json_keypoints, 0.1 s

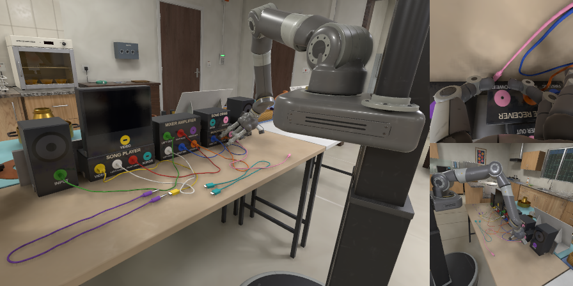R 533 -465 23, 50 -3 -86, 20 98 9, 25, tips 0 -25 158, 30 124 157, 0 23 160, -30 125 157. Base. Camera -7 718 437, 47 -82 -32, -86 -51 4
{"arm": {"points": [472.0, -462.4, 126.7, 528.1, -487.5, 21.2, 537.1, -443.5, 25.1], "thumb": [0.0, -25.5, 158.2], "index": [30.3, 124.2, 156.9], "middle": [0.0, 22.9, 159.9], "ring": [-30.3, 124.6, 156.9]}, "base": [0.0, 0.0, 0.000]}

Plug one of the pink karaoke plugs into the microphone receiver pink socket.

{"arm": {"points": [472.1, -462.6, 114.4, 528.3, -487.4, 9.0, 537.1, -443.9, 12.8], "thumb": [0.0, -26.0, 157.6], "index": [30.3, 124.3, 156.8], "middle": [0.0, 22.5, 160.0], "ring": [-30.3, 124.5, 157.3]}, "base": [0.1, 0.0, 0.001]}
